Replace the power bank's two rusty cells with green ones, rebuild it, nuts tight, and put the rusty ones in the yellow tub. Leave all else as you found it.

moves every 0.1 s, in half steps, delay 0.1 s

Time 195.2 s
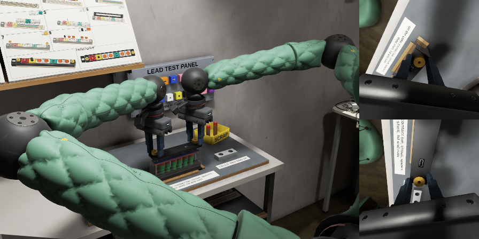C523 R510630520500600500416500554033e633559544 L477630501500600500415500552033e431561383

R502498499500392500500 L501498497500392500500
R502496499500394500500e490530508 L501496497500394500500e512482510
R501498497500392500500 L502496499502390499500
R499496498500394500500e488528507 L502498499500394500500e513478512
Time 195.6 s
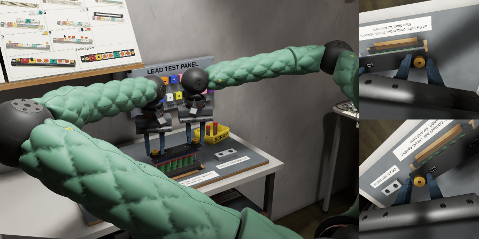C523 R510630520500600500403500478033e633564546 L477630501500600500403500475033e433555383

R499498498500392500500 L501498497500392500500
R501496497500400500500e490524506 L501496497500400500500e513478512
R501498497500434500500 L499496498500434500500
hold
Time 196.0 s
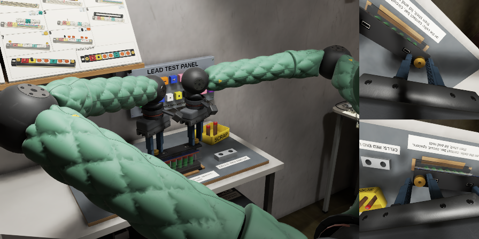C523 R510630520500600500443500418033e633569547 L477630501500600500445500416033e436548383

hold
R501498497500500500486 L501498497500500500486
hold
R501496497
